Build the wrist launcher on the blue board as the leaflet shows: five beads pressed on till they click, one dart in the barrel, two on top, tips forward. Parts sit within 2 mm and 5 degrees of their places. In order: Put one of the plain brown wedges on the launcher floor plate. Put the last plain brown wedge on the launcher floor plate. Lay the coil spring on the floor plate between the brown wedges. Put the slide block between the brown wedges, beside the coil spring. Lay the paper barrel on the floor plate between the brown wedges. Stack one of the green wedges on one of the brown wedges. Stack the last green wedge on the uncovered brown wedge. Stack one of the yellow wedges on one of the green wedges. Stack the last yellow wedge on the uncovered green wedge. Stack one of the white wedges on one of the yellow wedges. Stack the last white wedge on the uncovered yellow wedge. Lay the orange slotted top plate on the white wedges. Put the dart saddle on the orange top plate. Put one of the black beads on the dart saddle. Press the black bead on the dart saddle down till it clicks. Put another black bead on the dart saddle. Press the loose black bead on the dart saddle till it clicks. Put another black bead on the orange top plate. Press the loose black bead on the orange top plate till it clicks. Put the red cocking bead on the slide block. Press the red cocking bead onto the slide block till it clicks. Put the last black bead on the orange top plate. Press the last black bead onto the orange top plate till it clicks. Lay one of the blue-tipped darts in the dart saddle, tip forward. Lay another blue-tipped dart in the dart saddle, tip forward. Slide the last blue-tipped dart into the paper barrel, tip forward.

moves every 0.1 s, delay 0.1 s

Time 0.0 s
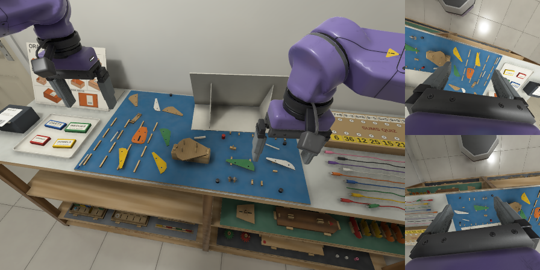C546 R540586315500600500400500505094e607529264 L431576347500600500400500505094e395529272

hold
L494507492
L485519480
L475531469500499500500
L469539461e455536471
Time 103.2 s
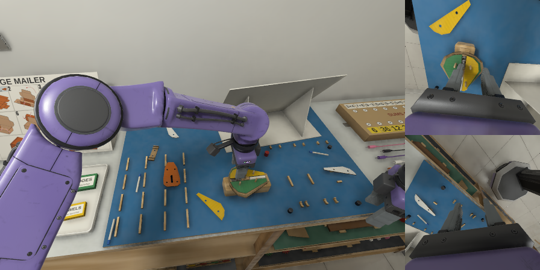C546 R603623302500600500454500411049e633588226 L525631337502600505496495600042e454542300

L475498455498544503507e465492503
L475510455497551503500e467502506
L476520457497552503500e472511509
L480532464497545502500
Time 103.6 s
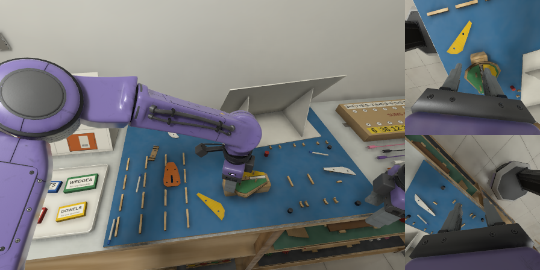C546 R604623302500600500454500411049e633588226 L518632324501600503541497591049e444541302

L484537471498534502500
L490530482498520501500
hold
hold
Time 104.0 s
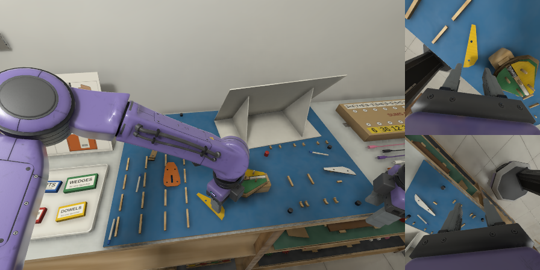C546 R604623302500600500454500411049e633588226 L513643315500600500572500569049e441546304

hold
hold
L500500500
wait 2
L498508502500500500494
L496516504
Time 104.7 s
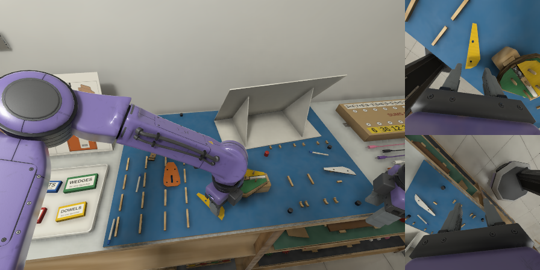C546 R604623302500600500454500411049e633588226 L513643315500600500572500569043e441546304

L496523504
L497524504
L498522502e504513505
R500500500 L499519501e501513505
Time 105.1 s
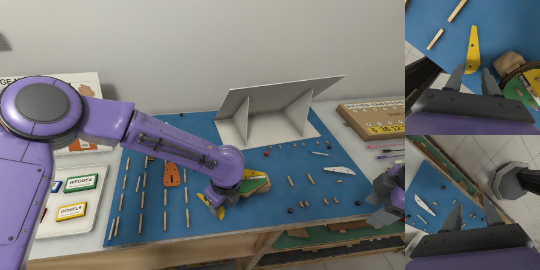C546 R604623302500600500454500411049e633588226 L512651316500600500572500569043e442550306

L499512500
hold
hold
hold
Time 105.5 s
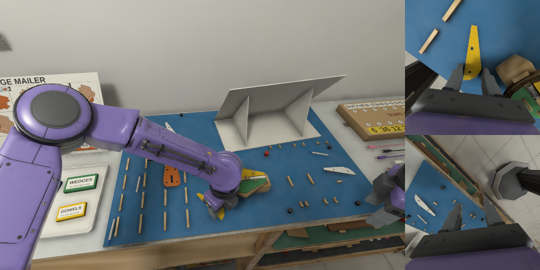C546 R604623302500600500454500411049e633588226 L512654316500600500572500569043e442553307

L500500500501500500483
hold
hold
hold
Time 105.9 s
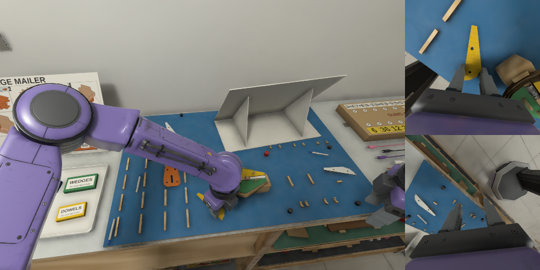C546 R604623302500600500454500411049e633588226 L512654316500600501572500569035e442553307

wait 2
L501483501
L503466502500503500500
L505454504500518500500
L506457504499535500500e487494498
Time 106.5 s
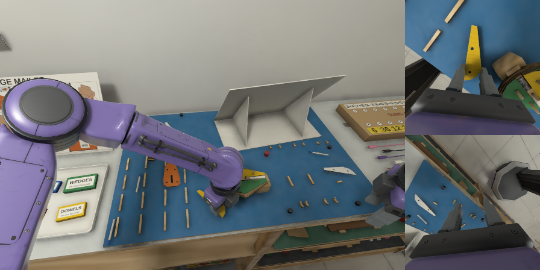C546 R604623302500600500454500411049e633588226 L513644317500600501579499562035e441548305

L507465505499549500500e488506503
L507472507499555500500e490513505
L508477507500557501500e494515506
L509480508500557500500e497517506
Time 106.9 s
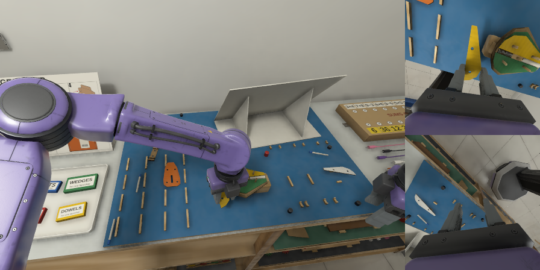C546 R604623302500600500454500411049e633588226 L515634319500600500600500504035e437551306

L511482507500557500500e501517506
L512485509500557500500e505519506
L514488511500557500500e509521506
L516491512500557500500e510521505
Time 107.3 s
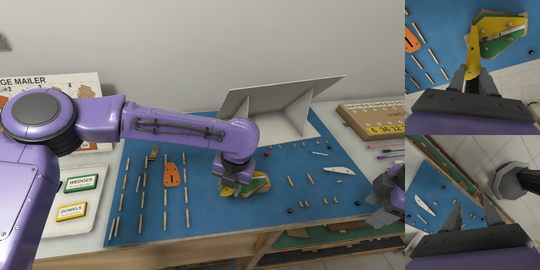C546 R604623302500600500454500411049e633588226 L519629322499600500586500448035e438557308

L518495514500557500500e515524505
L520500515500556500500e518525504
L520508515500551500500e519527503
L518514514500543500500e519527502
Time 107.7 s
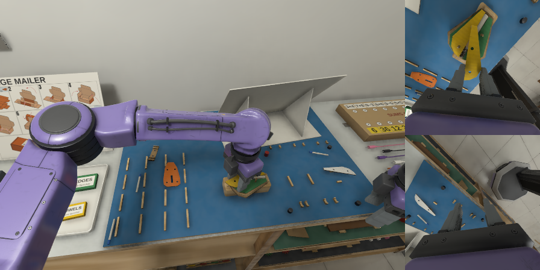C546 R604623302500600500454500411049e633588226 L525629327499600500537500407035e444565310

L512513509500528499500
hold
hold
L500500500500501500500
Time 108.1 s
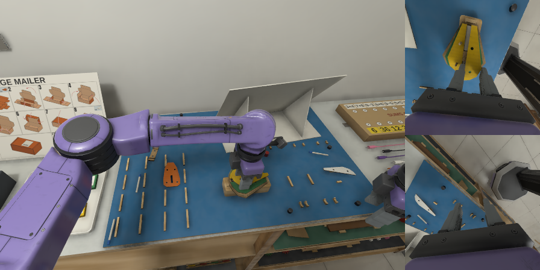C546 R604623302500600500454500411049e633588226 L528632329499600500514500401035e447570310

hold
L500500500
hold
hold
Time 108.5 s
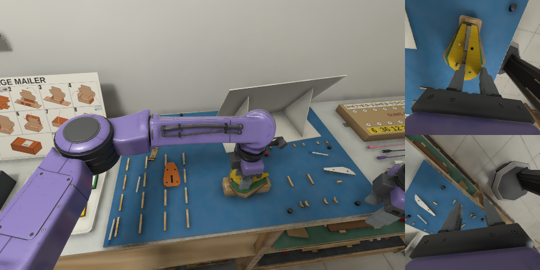C546 R604623302500600500454500411049e633588226 L528632329499600499513500401035e447570310

hold
L500507500500500499500
L501514500500500498500
L501514500
hold
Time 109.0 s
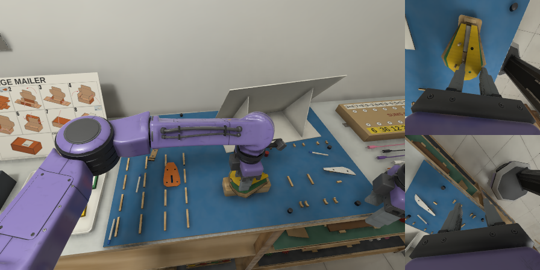C546 R604623302500600500454500411049e633588226 L528635329500600499513499401035e446572310

hold
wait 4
L500505500
L500509500
L500510500
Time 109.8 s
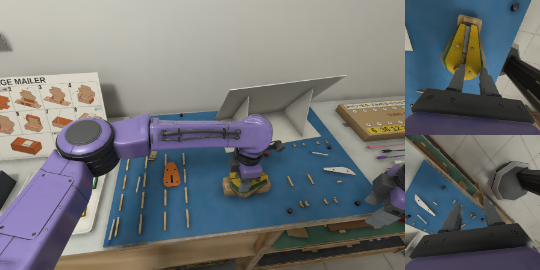C546 R604623302500600500454500411049e633588226 L528637329501600499513499401035e446573310

L500506500500500500510
L499502500500500500507
hold
hold
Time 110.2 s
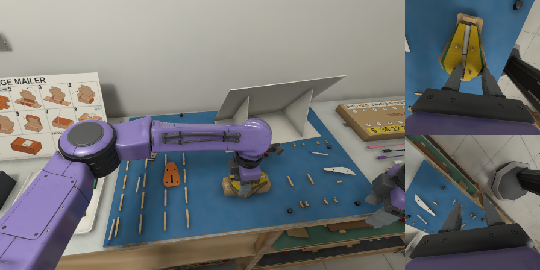C546 R604623302500600500454500411049e633588226 L528639329501600500513499401042e446574310

hold
hold
R507502514500498500493 L500489500
R514506529500496501500 L497478499
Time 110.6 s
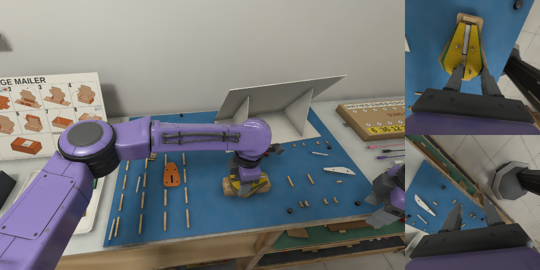C546 R604623304500600500455500411042e633587227 L528637329501600499513499401042e446574311

R522511544500493502500 L481471498500496500500e477483500
R526515551500491503500 L461474496500492500500e458482500
R527517555501488503500 L442482494500487500500e441484498
R527517557501487503500 L432488492500483500500e435486494
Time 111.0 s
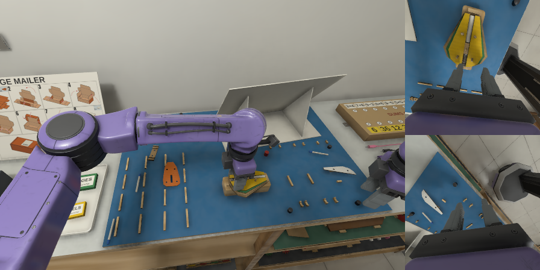C546 R611627318497600499463498407042e634573238 L518629328501600500520500402042e435567310

R527517557502486504500 L428493491499479501500e431487488
R528518557502486504500 L428494491499476501500e432487482
R529519557503487504500 L429495491499473501500e434489477
R528520556503488503500 L429494492499471501500e435489471
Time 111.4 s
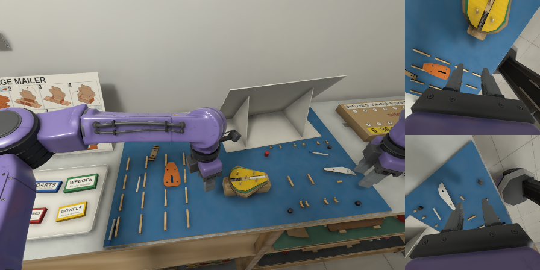C546 R621634337493600498478497402042e628561256 L495627325502600501545500410042e413563305

R524522551503490502500 L428495491499470501500e438492466
R520522543502493502500 L428495491499469501500e440495461
R513517529502496501500 L428495491499468501500e443498456
L428495491499468501500e445503451
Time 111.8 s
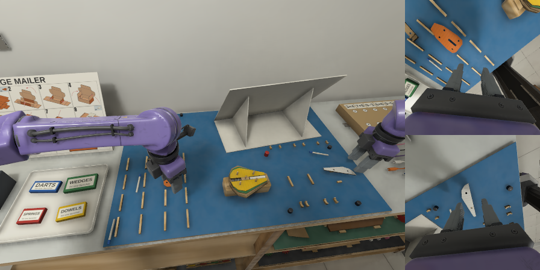C546 R628641352490599499487497401042e620564273 L471625321501600501573499431042e392562292

L428494490499468501500e448507446
L428494490499468501500e454512444
L428495490499469501500
L428495492499470501500
